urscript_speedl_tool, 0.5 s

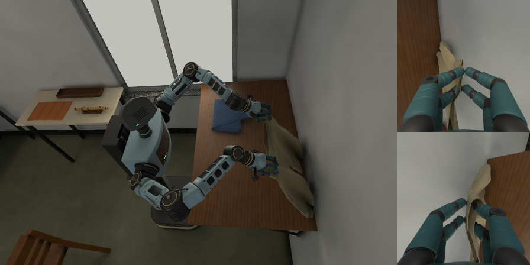R 213 935 444, 81 59 -8, -59 81 5, 0, tips 20 -4 132, 19 12 132, -19 7 132, -19 -7 132. L 239 936 743, 81 59 -6, 59 -81 -5, 0, tips 18 9 129, 19 -6 128, -19 -9 130, -19 5 129. Base. Camera 1326, -11 81 58, 99 13 0

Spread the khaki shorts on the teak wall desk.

speedl(in_tool([0.000, 0.454, 0.002, -0.43, 0.00, 0.00]), a=5) # right
rq_move(255) # right
set_thumb([0.000, 0.000, 0.000]) # right
set_index([0.000, 0.000, 0.000]) # right
set_middle([0.000, 0.000, 0.000]) # right
set_ring([0.000, 0.000, 0.000]) # right
speedl(in_tool([0.005, -0.455, 0.002, 0.42, 0.00, 0.00]), a=5) # left
rq_move(255) # left
set_thumb([0.000, 0.000, 0.000]) # left
set_index([0.000, 0.000, 0.000]) # left
set_middle([0.000, 0.000, 0.000]) # left
set_ring([0.000, 0.000, 0.000]) # left
set_base([0.000, 0.000, 0.000])
